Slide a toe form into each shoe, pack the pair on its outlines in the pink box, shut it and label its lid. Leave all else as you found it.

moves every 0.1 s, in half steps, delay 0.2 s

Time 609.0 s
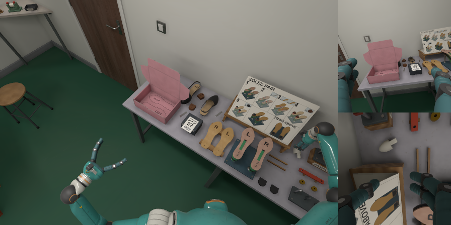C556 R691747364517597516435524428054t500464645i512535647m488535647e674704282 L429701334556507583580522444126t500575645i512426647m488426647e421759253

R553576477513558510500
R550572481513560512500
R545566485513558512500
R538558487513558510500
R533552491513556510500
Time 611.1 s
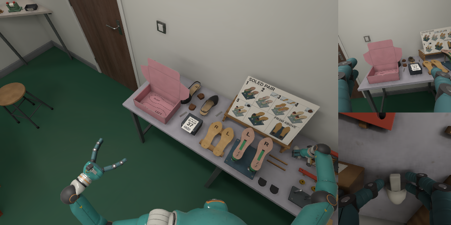C556 R714795360512597520404507527035t500473646i512525647m488526647e672727283 L429701334556507583580522444126t500575645i512426647m488426647e421759253

Rt500505500i500495500m500495500
Rt500505500i500495500m500495500
Rt500505500i500495500m500495500
Rt500505500i500495500m500495500
Rt500505500i500495500m500494500
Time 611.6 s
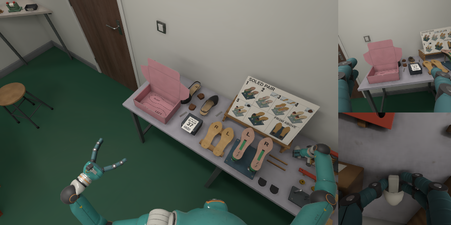C556 R714795360513597520404507527020t500481646i512518647m488519647e671727284 L429701334556508583580522444126t500575645i512426647m488426647e421759253

Rt500500499i500501500m500494500
Rm500494500
Rt500503499i500498499m500498499
Rt500508498i500495499m500498498
R500498500t500511497i500493498m500496498
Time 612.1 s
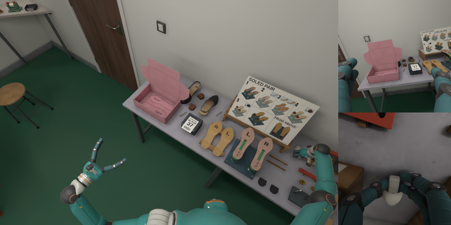C556 R714795360513597520404507527016t500481645i512517647m488513647e671727284 L429701334556507583580522444126t500575645i512426647m488426647e421759253

R500484500i500493498
R500466500t500508498m500494498
R500444500t500507498
R500428500t500506498
R498414501
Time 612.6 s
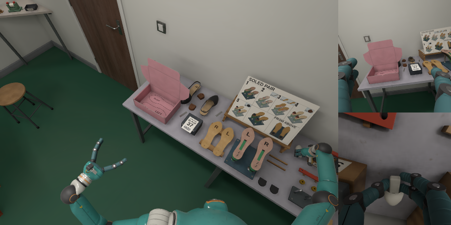C556 R714790360513597520404507527014t500484646i512517647m488514647e672725283 L429701334556507583580523444126t500575645i512426647m488426647e421759253

R495404498i500494499m500495498
R488398496
R481396495
R467398493i500494498
R456402491
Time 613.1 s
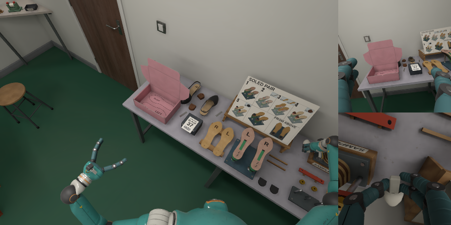C556 R713765360513597520404507528014t500484646i512516647m488514647e676715280 L429701334556507583580523444126t500575645i512426647m488426647e421759253

R443410490
R434418489
R422430487498498501500
R413444486
R404456486
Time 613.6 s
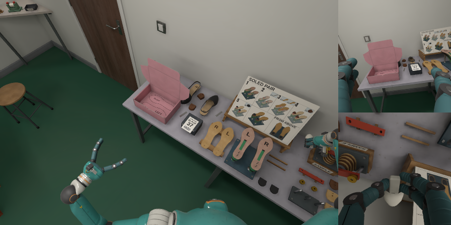C556 R698741357513597520404507528014t500484646i512516647m488514647e678704275 L429701334556507583580523444126t500575645i512426647m488426647e421759253

R400466485
R398474486
R395484485
R392494486
R397502488
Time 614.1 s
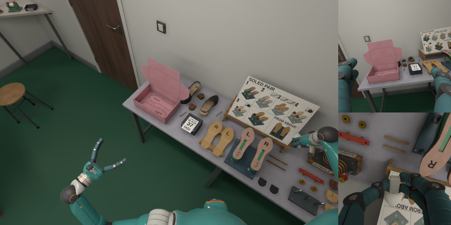C556 R672731353513597520404507527014t500484646i512516647m488514647e679700272 L429701334556507583580522444126t500575645i512426647m488426647e421759253

R413508491e490494519
R436510495e492490514
R466506496e495492508
hold
hold
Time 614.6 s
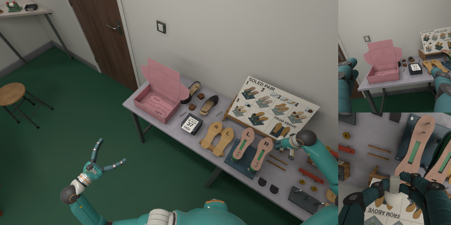C556 R649732350513597520404507527014t500484646i512516647m488514647e677699277 L429701334556508583580522444126t500575645i512426647m488426647e421759253

R501502502
hold
R500500500 B502502501
B506506502
B509510503
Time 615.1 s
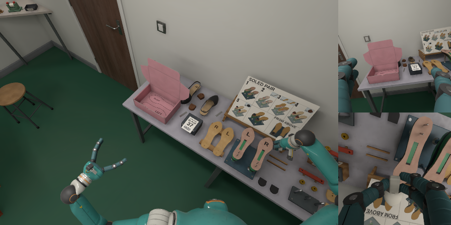C556 R649732350512597520404507527014t500484646i512516647m488514647e677699277 L429701334556507583580523444126t500575645i512426647m488426647e421759253

B513513504
B517517505
B520520506
B523523507
B526526508
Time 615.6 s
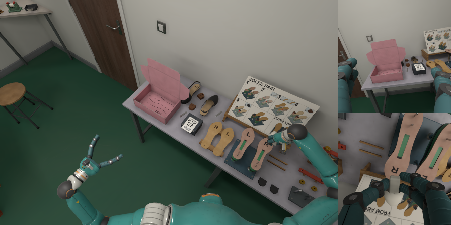C556 R642732359512597520404507526014t500484646i512516647m488514647e672699285 L422700339555507583581523445126t500575645i512426647m488426647e416759258

B528530508
B531532509
B533534510
B535536511
B536537511
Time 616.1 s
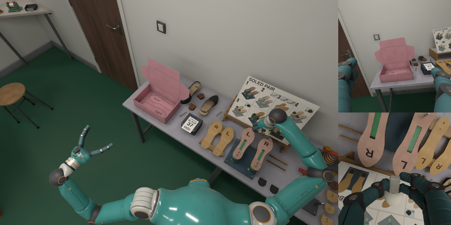C556 R626732380511597521403507523014t500484646i512516647m488514647e659699306 L407701354552507585582523448126t500575645i512426647m488426647e404759271

B537538511
B537539512
B538540512
B538540512
B537539511
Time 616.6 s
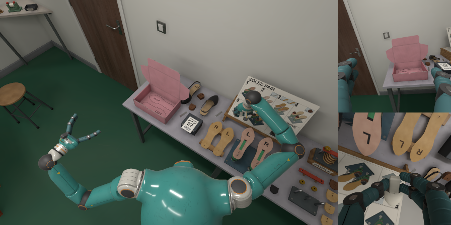C556 R604732407511597521402507518014t500484646i512516647m488514647e640699334 L387701371548508587584523451126t500575645i512426647m488426647e387759288

B537538511
B536536511
B534535511
B532533510
B530531509
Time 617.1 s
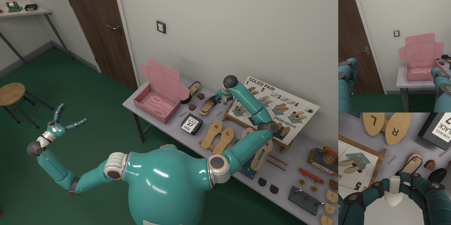C556 R581732434510597522401507514014t500484646i512516647m488514647e620699362 L365701388545508589586522455126t500575645i512426647m488426647e369759306

B527528508
B524525507
B521522507
B519519506
B515516505
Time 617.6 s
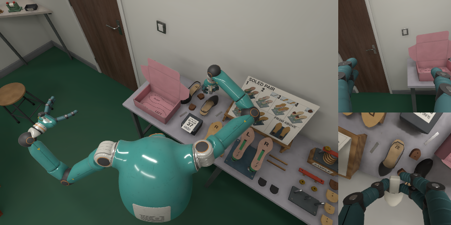C556 R563732452509597522401507511014t500484646i512516647m488514647e603699383 L348701401542508591588522458126t500575645i512426647m488426647e355759318

B511512503
B508508502
hold
hold
hold
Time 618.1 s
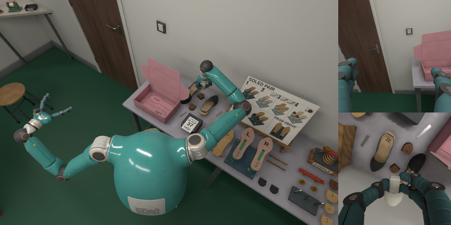C556 R555732460509597522401507510014t500484646i512516647m488514647e595699393 L341701406540507591588522459126t500575645i512426647m488426647e347759324

hold
hold
hold
hold
hold
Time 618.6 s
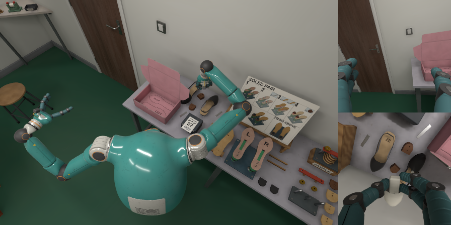C556 R555732460509597522401507510014t500484646i512516647m488514647e595699393 L341701406540507591588522459126t500575645i512426647m488426647e347759324

R501506491497506503500
R502518482491512505500
R504542473488520507500
R504566466485526510500
R504580466483526511500
R505582468484524508500
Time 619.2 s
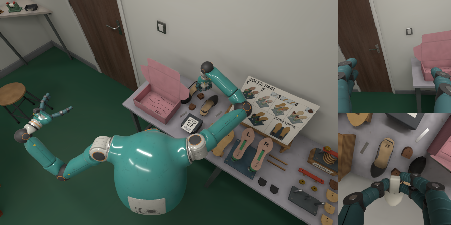C556 R555736457507598516402504518014t500484646i512516647m488514647e596700392 L341701406540507591588522459126t500575645i512426647m488426647e347759325

R504584473483524506500
R502582478483522506500
R501570485485520506500
R501554491489516504500
R501528497
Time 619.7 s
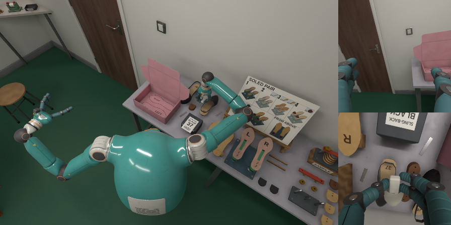C556 R556758448502600500408502540014t500484646i512516647m488514647e599709389 L341701405540507591588522459126t500575645i512426647m488426647e347759325

R500508500498502501500
R500498500
Rt500506498i500493497m500496499
R503502501
R508516505501502502500
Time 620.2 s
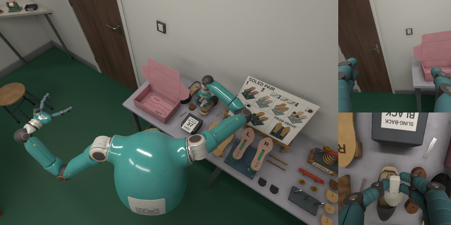C556 R557765447499600494411502546014t500484646i512516647m488514647e599712389 L341701405540507591588523459126t500575645i512426647m488426647e347759325

R519532510
R529550514501502504500
R535562519501502504500
R537560524501502504500
R538552531501502504500
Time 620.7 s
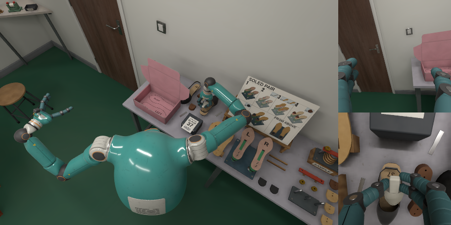C556 R561774449497600495412500547014t500484646i512516646m488514647e600714388 L341701406540507591588523459126t500575645i512426647m488426647e347759325

R535538534503502501500
R532526537504502499500
R529518536505500496500
R526516533507500495500
R522514530509500495500
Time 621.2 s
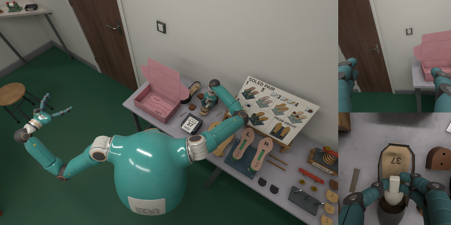C556 R571785458496600496413498549014t500484646i512516646m488514647e598720390 L341701406540507591588522459126t500575645i512426647m488426647e347759325

R519512527508500493500
R517514521508500493500
R514512518510502492500
R511512511512502491500
R504510505510500492500
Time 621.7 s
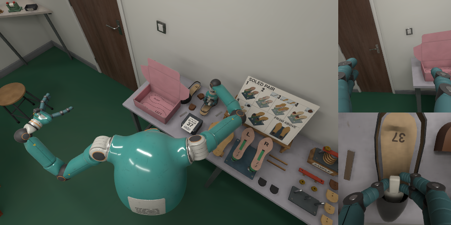C556 R576789465502600503413500549014t500484646i512516646m488514647e596722392 L341701406540508591588522459126t500575645i512426647m488426647e347759325

R501508502505500496500
Ri500495499
hold
hold
Rt500503499i500497499m500498499
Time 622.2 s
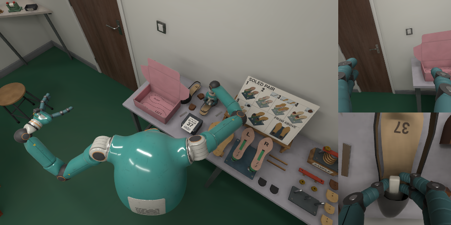C556 R577790467506599509413500549014t500484646i512516646m488514647e597723391 L341701405540507591588523459126t500575645i512426647m488426647e347759325

R499502498t500499500i500500499m500499500
Rt500498500i500502500m500502500
Rt500497500i500503500m500503500
Rt500496500i500505500m500504500
hold
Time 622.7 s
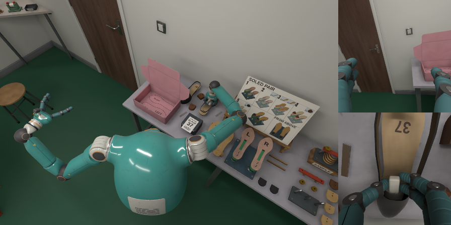C556 R577790467506599509413500549015t500483646i512516646m488515647e597723391 L341701405540507591588522459126t500575645i512426647m488426647e347759325

Rt500495500i500505500m500503500
Rt500495501i500506501
R501500502497502503500t500494501i500507501
R501496504489508511500t500494502i500508501
R502492506480514521500t500494502
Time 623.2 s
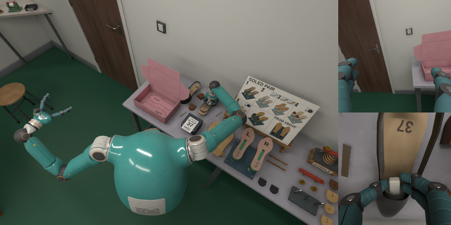C556 R577790467505599509413500549018t500482645i512516645m488519647e597723391 L341701405540507591588522459126t500575645i512426647m488426647e347759325

R503490507472518528500i500506501m500499500
R497486499473516525500t500497501i500502501
R485486484481510518500t500501500i500496500m500501500
R480490476491504510500t500502499i500495500m500501500
R482494475t500503499
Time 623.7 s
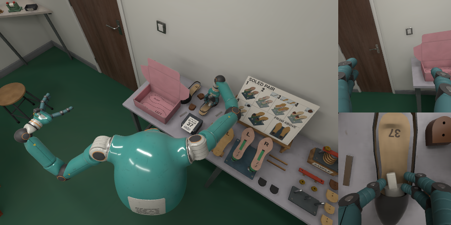C556 R576788466486598489420495560028t500476647i512524647m488519647e590724398 L341701406540508591588522459126t500575645i512426647m488426647e347759325

R489496483
Rt500501500
hold
R500500500
hold
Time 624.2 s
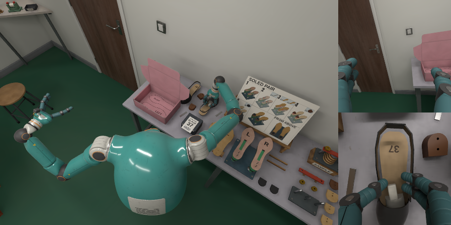C556 R573786462483598487421495561023t500479646i512519647m488519647e593723396 L341701406540507591588523459126t500575645i512426647m488426647e347759325

R499500498t500506500i500495500m500494500
R499502496500502500500
R500502494500504500500t500506500i500495500m500494500
R499504492500504500500t500506500i500495500m500494500
R498504490500504500500t500506500i500495500m500494500
R496504489500504500500t500506500i500495500m500494500
R496504491500504500500t500506500i500495500m500493500
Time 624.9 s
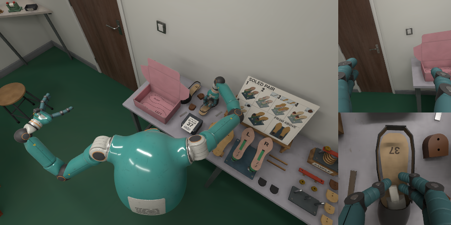C556 R573787461483598487422495563010t500487646i512514647m488513647e594724395 L341701406540507591588523459126t500575645i512426647m488426647e347759325

R498504490500504500500i500495500
R499508492500504500500t500501499i500497500m500498499
R500514494t500505498i500497499m500496498
R503518501500502500500t500507497i500496498m500494497
R510518509t500509496i500494497m500492497
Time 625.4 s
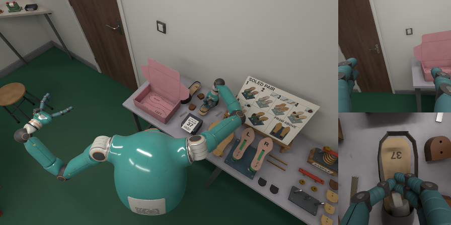C556 R572788458482598488425494566000t500494646i512507647m488505647e596724392 L341701405540507591588523459126t500575645i512426647m488426647e347759325

R514514514t500504498i500496498m500495498
R517510515t500501500i500499500m500497499
R515508516t500502499i500498499m500496498
R511506513t500505497i500496498m500494497
R509504507i500495498
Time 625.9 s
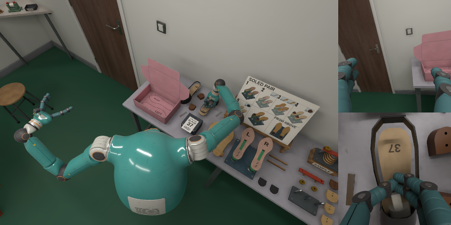C556 R574791461482598488425495566000t500497644i512506646m488504647e594725394 L341701406540508591588522459126t500575645i512426647m488426647e347759325

R505502502500500500500t500506497i500495498m500493497
R503502501i500495498
hold
hold
hold
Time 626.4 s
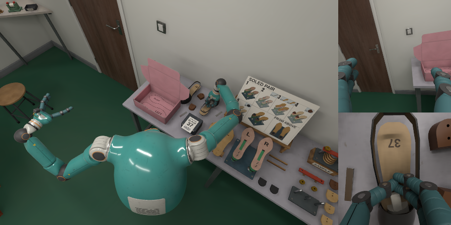C556 R576792462482598488425495566000t500498644i512505646m488504646e592726396 L341701405540507591588522459126t500575645i512426647m488426647e347759325

R497484497m500494498
R493466494t500497501i500504501m500503501
R490444491t500472505i500527504m500527504
R489436487500498500500t500453504i500541504m500548502
R489440489503484501500t500453500i500543500
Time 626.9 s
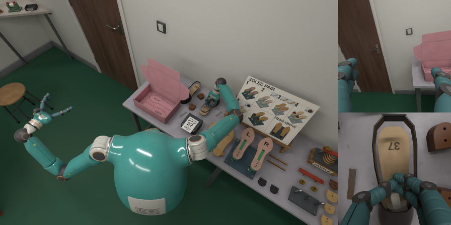C556 R575789462482598488425495566000t500497644i512506646m488504647e593724395 L341701406540507591588523459126t500575645i512426647m488426647e347759325

R493454492504468505500t500466496i500533496m500533496
R494466496507452508500i500519496
R495478498507442508500i500509498
R497486499509438507500
R497488503510438509500
